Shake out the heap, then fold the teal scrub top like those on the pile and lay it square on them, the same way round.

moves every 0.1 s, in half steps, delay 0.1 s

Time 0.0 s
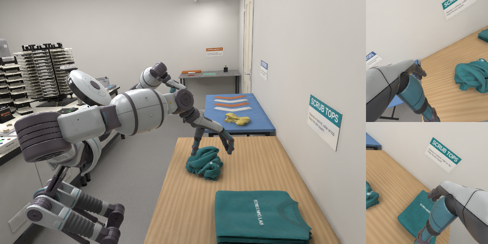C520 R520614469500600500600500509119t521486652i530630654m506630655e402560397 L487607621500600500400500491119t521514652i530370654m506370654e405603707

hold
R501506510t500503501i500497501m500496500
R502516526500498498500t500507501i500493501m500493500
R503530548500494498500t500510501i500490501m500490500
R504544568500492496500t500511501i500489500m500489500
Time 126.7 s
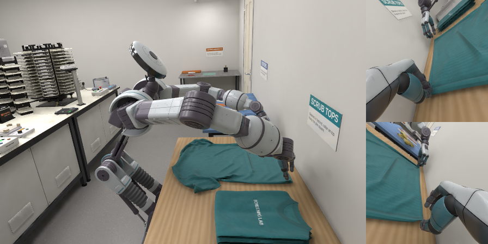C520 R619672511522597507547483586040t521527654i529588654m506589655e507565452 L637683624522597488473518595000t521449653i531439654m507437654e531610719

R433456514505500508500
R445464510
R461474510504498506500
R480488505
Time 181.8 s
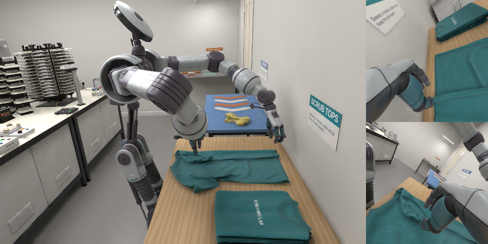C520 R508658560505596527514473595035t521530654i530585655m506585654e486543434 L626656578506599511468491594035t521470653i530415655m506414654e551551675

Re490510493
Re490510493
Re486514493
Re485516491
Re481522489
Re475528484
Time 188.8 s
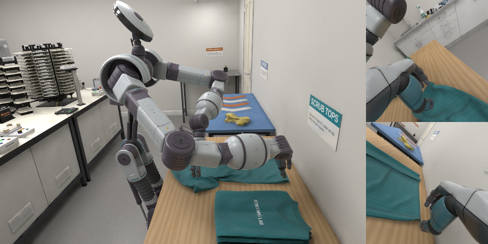C520 R617670510524597508546481587045t521525654i530590655m506591654e488604451 L505670517500600500509500600044t521474653i530410655m506409654e552581643

R514516499 L479518449
L490508475498502500500
R502504502
hold
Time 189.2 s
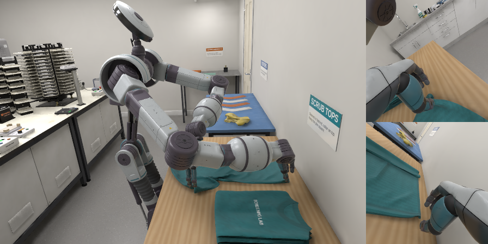C520 R619674510524597507548482586045t521525654i530590655m506591654e491605454 L500674505500600501511499599044t521474653i530410655m506409654e550586631

hold
R500508502 L504508500
R500514506 L508518501t500502500i500498500m500498500
R499524510 L512528503e498508502
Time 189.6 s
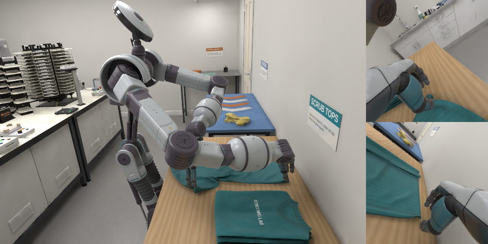C520 R620675510524597507548482586045t521525654i530590655m506591654e491605454 L500674506500600500511500599044t521474653i530410655m506409654e550586632

R501530512 L514534505e496510502
R501534510 L512538503e494516502
R501534508 L506540502e492522499
R500530502 L502534500
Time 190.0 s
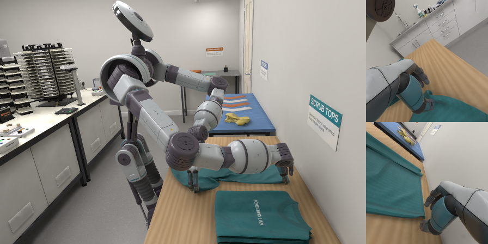C520 R620681512524597507548482586045t521525654i530590655m506591654e491608456 L503681506500600500511500599048t521476653i530408655m506407654e549588632

R500522500 L498524500
L500512498
hold
R500510500
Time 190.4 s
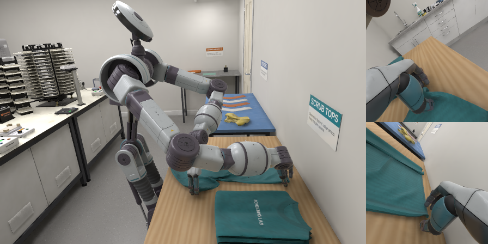C520 R620684513524597507548482586044t521526653i530590655m506591654e492609458 L503686507500600500511500599048t521476653i530408655m506407654e548592632

hold
L502500500
R500510500t500505500i500496500m500497500 Lt500496500i500505500m500503500
Rt500506500i500494500m500495500 Lt500495500i500506500m500505500
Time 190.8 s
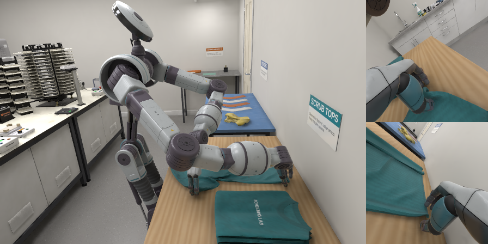C520 R620684513524597506548482586044t521527653i530590655m506591654e492609458 L503686506500600500511500599048t521476653i530408655m506407654e548592632

R502512502 Lt500495500i500506500
Rt501505500i500494500m500495500 Lt500496500i500506500m500505500
R502510504t501505500i500494500m500495500 Lt500496500i500506500m500505500
Ri500494500m500495500 L504500502t500496500i500506500m500505500
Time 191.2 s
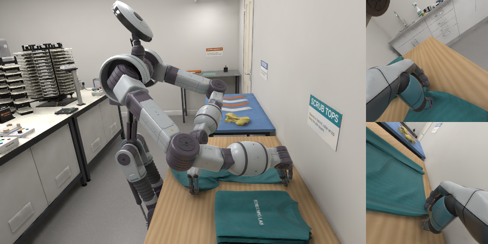C520 R619684512524597506548483586033t520531653i530583655m506585654e492609458 L503686506500600500511500599035t521470653i530416655m506413654e548592632

Rt501505500i500494500m500495500 Lt500496500i500507500m500505500
R502510504t502505500i500494500m500495500 Lt500496500i500506500m500505500
Rt502505500i500494500m500495500 Lt500496500i500507500m500505500
Rt502506500i500494500m500495500 Lt500496500i500507500m500505500
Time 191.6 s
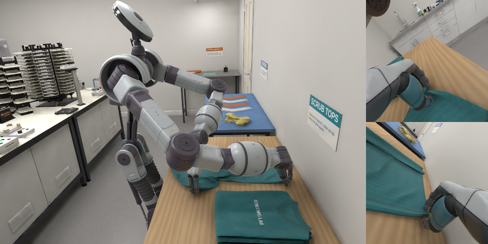C520 R620684513524597506548483586023t520534653i530576655m506578654e492609458 L503686507500600500511500599024t521466653i530423655m506420654e548592632

R500508504t502506500i500494500m500495500 Lt500495500i500507500m500505500
Rt501506500i500494500m500495500 Lt500495500i500507499m500505500
Rt501506500i500493500m500495500 Lt500495500i500507499m500505500
R502508504t501506500i500493500m500495500 Lt500495500i500506500m500505500
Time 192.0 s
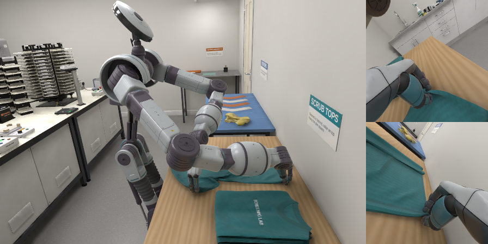C520 R620685513524597507548482586011t520539654i530569655m506572654e492610458 L503686507500600500511500599012t522461653i530432655m506426654e548592632

Rt501506500i500493499m500495500 Lt500495500i500505500m500505500
R500506504t501506500m500495500 L502500502t500494500i500505499m500505500
Rt502506500m500495500 Lt500494500m500505500
Rt502507499m500495500 Lt500493499m500505500
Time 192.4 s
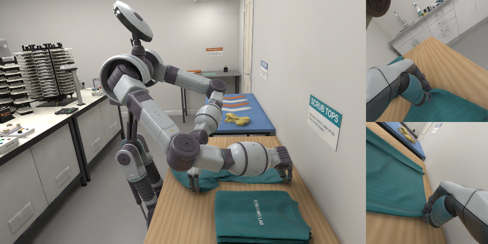C520 R620685513524597507548482586000t520544654i530563655m506566655e492610458 L503686507500600500511500599003t521457654i530437655m506431655e548592632

Rt502508499i500497499m500495500 Lt500497499m500506499
Rt502505499m500499500 Li500502499m500506499
Rt503517494i499488495m501496497 Lt501489497i500506498m500503498
Rt505531488i498479491m501491495 Lt502475492i499514495m501505497
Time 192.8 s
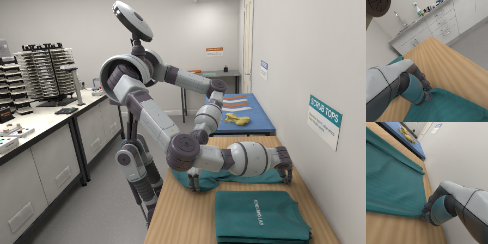C520 R620685513524597507548482586000t520546654i530564655m506563655e492610458 L503686507500600500511500599000t521457654i530436655m506436655e548592632

Rt506540482i498472487m501487493 Lt504464485i498522490m501509494
Ri497473487 Lt505462483i498525488m501510494
Rm501489494 Li498526488m501511494
R502500500 L498498500i497525488
R502498500 L498492500
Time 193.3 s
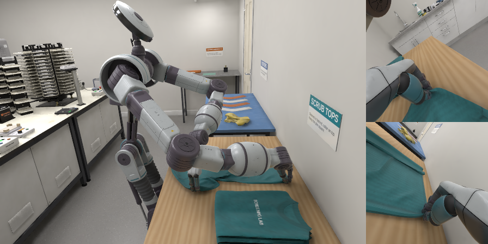C520 R620685514524597507548482586000t520549653i531563655m505561654e492610458 L503686507500600500511500599000t521452653i530436655m506437653e548592632

R502492500 L498486500
R502486500t506533485i497476489m502491495 L500480500t505463483
R502484500t505527489i498481491m502493496 L498480500
R500490500t504520493i498485494m501495498 L496484500
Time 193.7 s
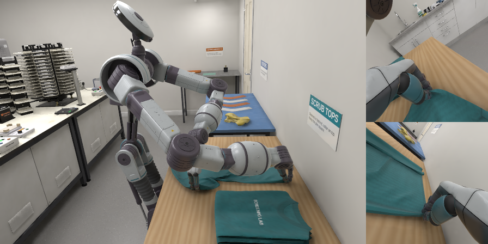C520 R620683514524597507548482586000t520549653i531563655m505561654e492609458 L503683507500600500511500599000t521452653i531436655m506437654e548590633

R500496500t504518494i499486495m500496498 L496492500
hold
hold
hold
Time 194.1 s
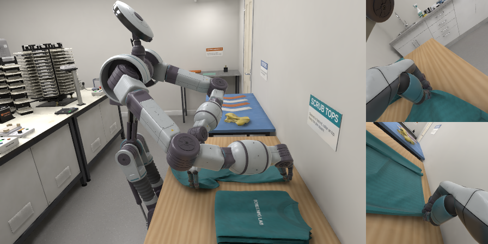C520 R620682514524597507548482586000t519548654i530563655m505562654e492609458 L503681507500600500511500599000t521452653i531436655m506437654e549589633

hold
hold
L500500502
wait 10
L498500500
hold
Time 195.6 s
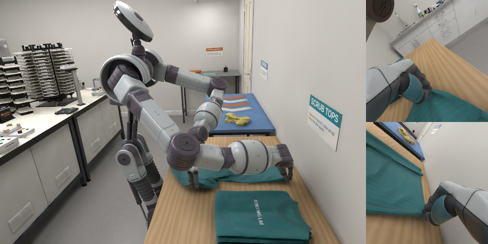C520 R620682514524597507548482586000t519548654i530563655m505562654e492609458 L503681507500600500511500599000t521451653i531436655m506437654e549589633

R500498500498500500500 L500496500
R500490502 L500482502498500500500
R502484504496502502500 L502470506494500500500
R502480506494502504500 L501462512492500501500
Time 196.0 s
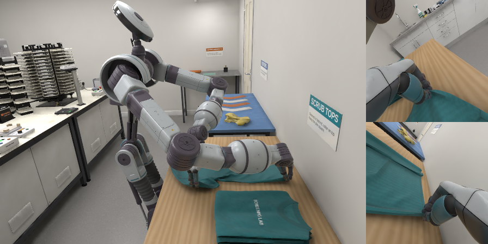C520 R620681514524597506548482586000t519548654i530563655m505562654e492608457 L502679507500600499511501599000t521451653i531436655m506437654e549589633

R501480510494502506500 L503460520492500501500e508484537
R503478514494500504500 L502458528492500501500e507480543
R503480518492500503500 L504460534492500501500
R504478524492502505500 L505460542492500501500
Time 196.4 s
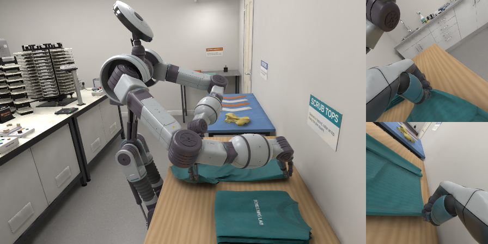C520 R621677516522598501549488586000t519548654i530563655m505562654e494605457 L503671512500600493511507599000t521451653i531436655m506437654e550586641

R504478528492502505500 L507462553492500501500
R506480532492502505500e524478508 L506464563492500501500
R506484536492502505500e525480510 L507468571490500501500
R507484543492502505500e529482516 L509472579490500501500
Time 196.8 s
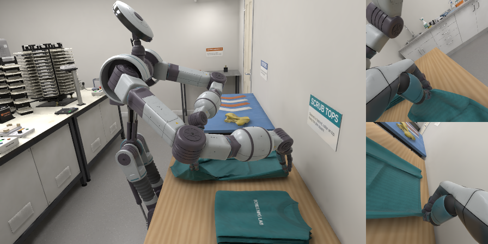C520 R621673521518598495551495586000t519548654i530563655m505562654e498601458 L504663522499599487511513599000t521451653i531436655m506437654e550584655

R507490547492502505500e529488520 L511480585490500501500
R509488549492502505500 L510486591490500501500
R507496549492502505500 L510494589490500501500
R507498549492500505500 L509500581490500503500
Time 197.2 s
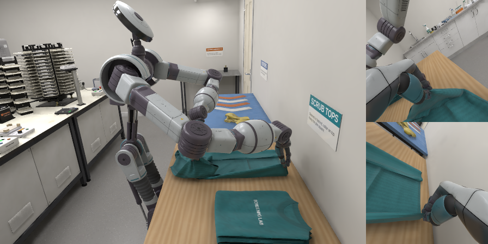C520 R623671530514598489552502585000t519548654i530563655m505562654e504598461 L506659539499598479510521597000t521451653i531436655m506437654e546581678

R507502547492500505500 L507508571492502503500e469482584
R507508543492502505500 L508518567492500501500e467486576
R507512541492502505500 L508522561490500501500e465492570
R506514538492502505500 L504528556490500501500e464500564
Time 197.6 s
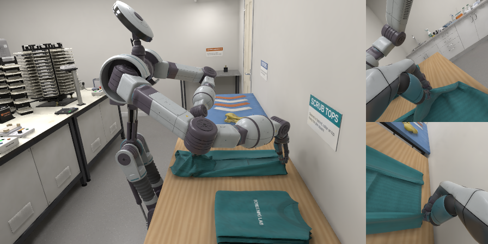C520 R624671539510598483553509585000t519548654i530563655m505562654e510597468 L507661554498596472510528596000t521451653i531436655m506436654e539579696

R506516536492502505500 L505532550492500501500e464504554
R506516530492502503500 L505536544492500501500e467508546
R505516522492502503500 L506534534492500501500e474508534
R501512512 L503522520e487506517
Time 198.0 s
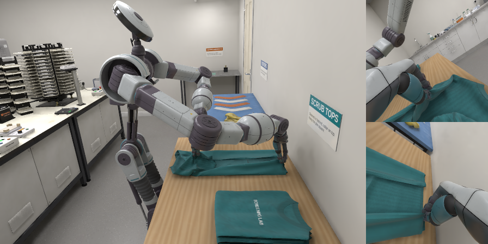C520 R625674546507597478553515583000t519548654i530563655m505562654e515597475 L508667563497594466510534593000t520451653i531436655m506436654e531580708

Le498500504
hold
hold
hold
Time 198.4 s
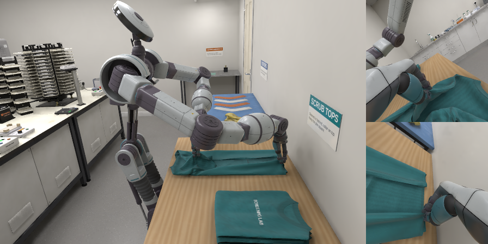C520 R625675546506597476553517583000t519548654i530563655m505562654e517598477 L508669565497593465510535593000t520451653i531436655m506436654e529581711

L500500500
hold
R500500502
hold
hold
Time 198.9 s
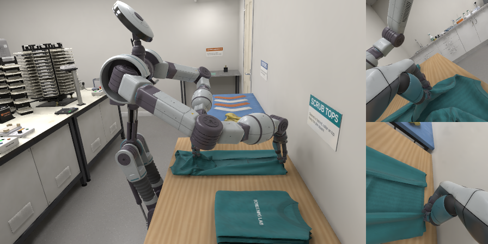C520 R625675547506597476553517583000t519548654i530563655m505562654e517598477 L508669565497594465510535593000t520451653i531436655m506436654e529581711

hold
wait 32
R502502504 L500504506
R503506508498500502500 L501508514498500502500
R503510514496500502500 L500512524496500502500
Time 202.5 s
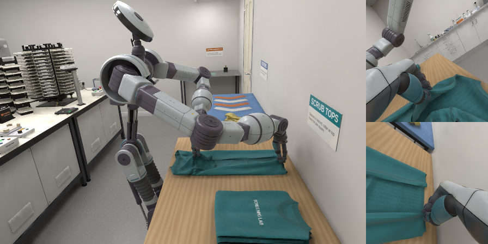C520 R625675547506597476553517583000t519548654i530563655m505562654e517598477 L508669565497594465510535593000t520451653i531436655m506436654e529581711

R505510516496500502500 L502516532494500502500
R505512518496502504500 L500522532494500502500
R505514518494502504500 L502526528494500500500
R503518516 L500528524496500500500
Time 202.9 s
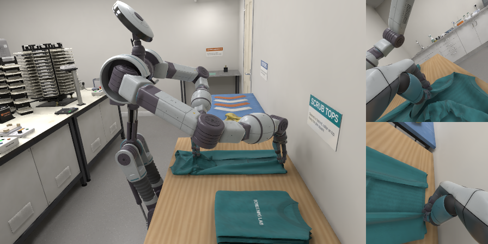C520 R626677550504596474553520582000t519548654i530563655m505562654e519598481 L508672571496592461510539592000t520451653i531436655m506436654e525581716

R503520512496500502500 L500528524496500502500
R501516510 L501524518
R501510508498500502500 L501518512498500500500
R502506504 L500510506
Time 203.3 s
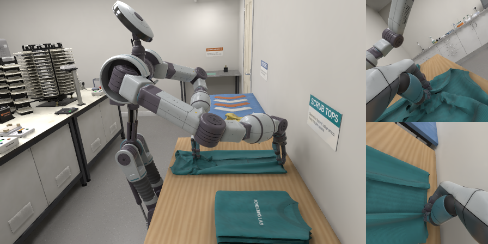C520 R626681553503596471553523581000t519548654i530563655m505562654e521599486 L508678575495591459509542590000t520451653i531437655m506436654e522582719

hold
hold
hold
hold
hold
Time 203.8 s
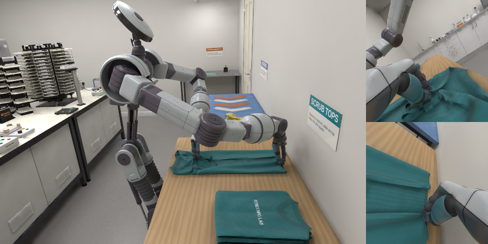C520 R626682553502595470553524581000t519548654i530563655m505562654e521599487 L508679576496591458510542590000t520451653i531436655m506436654e521583719

R500500498
hold
hold
hold
L500500500498500500500
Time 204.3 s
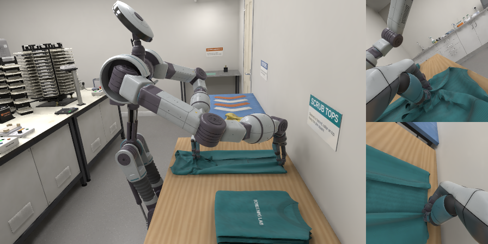C520 R626682553502595470553524581000t519548654i530563655m505562654e521599487 L508679576496591458510542590000t520451653i531436655m506436654e522583719

hold
hold
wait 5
R500502502 L502504504
R500504502i499487495 L502508506t506465484
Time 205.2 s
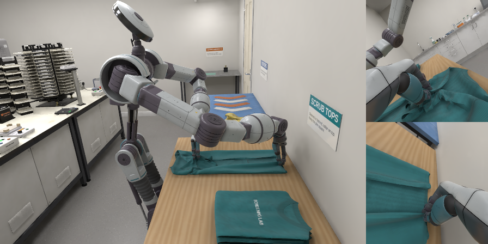C520 R626682553502595470553524581000t519548654i530563655m505562654e521599487 L508679576496590458510543590000t520451653i531436655m506435654e521584719

Rt503510496i499495498m500502499 L502506506t505476490i498514493m500504497
R500502500t503495499i500511501m500514500 Lt503499498i499494499m500490500
Rt502484500i499520501m500522501 Lt502516500i499481500m500486499
Rt503482500i500523499m501520500 Lt503521501i500480501m500483500
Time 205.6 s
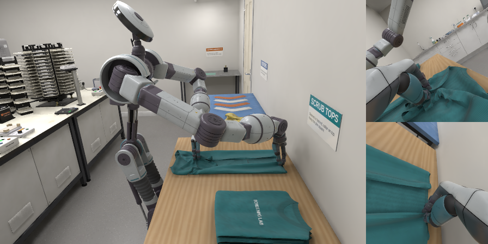C520 R626682553502595470553524581001t520547653i530566656m505569654e521600487 L508680577496590457510543590000t519450652i530433655m506430654e521584720

Ri500517499 Lt501521501i500481499m500485500
Rt500494500i500507499m500504500 Lt500509500i500492499m500492501
Rt500499500i500501500 Lt500501500i500498499
hold
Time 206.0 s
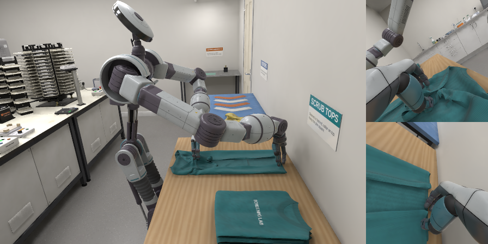C520 R626682553502595470553524581035t521530653i530586655m506585655e521600487 L508680577496590458510543590036t522470653i530414654m506414654e521584720

Li500501500
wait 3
R500490504 L502490506
R499476510 L501480514
R497458514e505476492 L503464522502500500500
R493450514502500500500e503474484 L502456528504500500500
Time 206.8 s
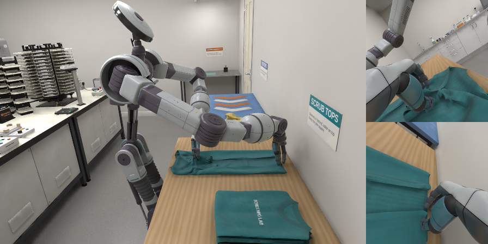C520 R626680554502595470553524581034t521530653i530585655m506585655e522599487 L509678578496590458510543590035t522469653i529414654m506414654e521581721

R488446503508500499500 L510450531508500499500
R480450493512498499500 L512454533512498499500
R479452487514498499500 L514452529514498499500
R479448489516498501500 L514452529514498501500
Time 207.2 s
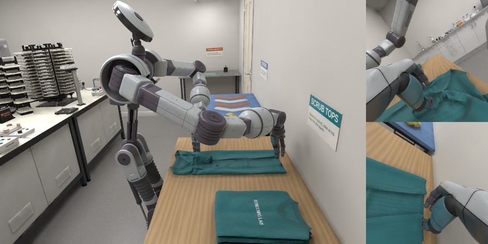C520 R624670555503597474553520582034t521531653i530585655m506585655e520595481 L510669585497592462509538592035t522469653i529414654m506414654e521568724

R479450489516498501500 L514452531514498501500
R479452489514498501500 L514454533514498499500
R483458491512500499500 L510462527512498499500
R486470495510500501500 L509472521510500501500
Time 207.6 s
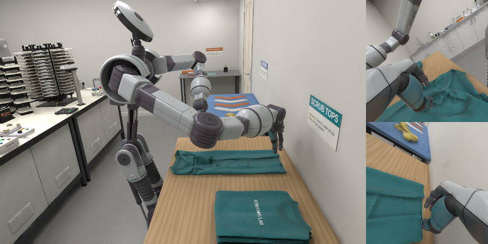C520 R620660553504599484552511585034t521531653i530585655m506585655e515594472 L513659591498595470507530595035t522469653i529414654m506414654e523551725

R494486496 L505486510506500500500
hold
R502502500500500500500
R500500502
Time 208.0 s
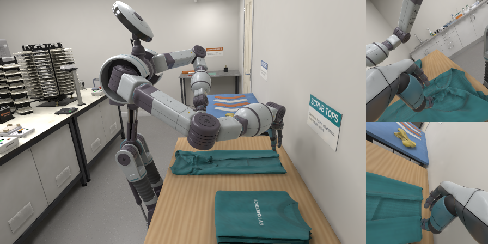C520 R618656552504599489552508585034t521531653i530585655m506585655e513593470 L514655594499597474507526596035t522469653i529414654m506414654e523543724

L500498500
R498498498500502500500t500499500i500501500m500501500 L510498501500498500500t500501500i500499500m500499500
R498500494502506500500 L530498504502492500500
R499502490504510500500e491496487 L557498510504482500500
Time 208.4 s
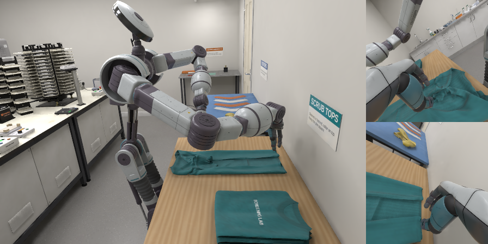C520 R618656553504599489552507585034t521531653i530585655m506585655e513593469 L515655594499597474507526596035t522469653i529414654m506414654e524542724

R497502486504516500500m500501500 L581498515506474502500
R497500484506518498500 L595496520506470502500
R495500484506520498500 L601494521506468500500
R495502484506520498500 L601496521506468500500
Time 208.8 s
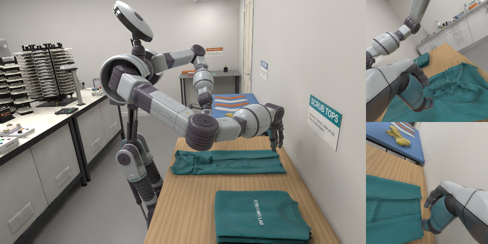C520 R618656550503600491560505580036t521530653i530586655m506587655e511593466 L530655597501597477491523597037t522470653i530413654m506413654e521541726

R495500484506520498500 L603496521508468501500
R495500482506518498500 L603496521508468501500
R495500482506518500500 L603494519506468500500
R497500482504520500500 L603498517506468500500
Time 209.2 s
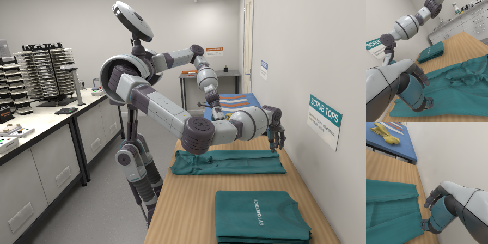C520 R616656547503600495571501571036t521530653i530586655m506587655e507595462 L550653602504598483469518594037t522470653i530413654m506413654e520541727

R499502486504520500500 L603500513506468500500
R501506490504522498500 L602504503506468500500
R505510490504524500500 L601510488506466500500
R509512491502524500500 L602516477506466502500
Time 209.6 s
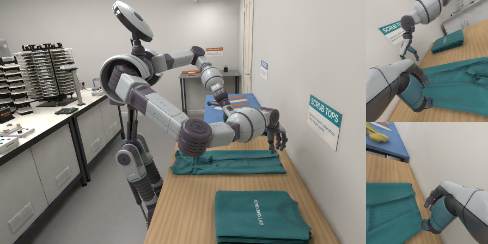C520 R616656544503600498580499560036t521530653i530586655m506587655e504596460 L571653605506599488449514585037t522470653i530413654m506413654e522544726

R510512493502524500500 L602518473506466502500e541538453
R510512495502524500500 L602518473504466502500e544532447
R510512495502524500500 L602518475504464502500e542532443
R508512495500524502500 L602520475504464502500e542532439
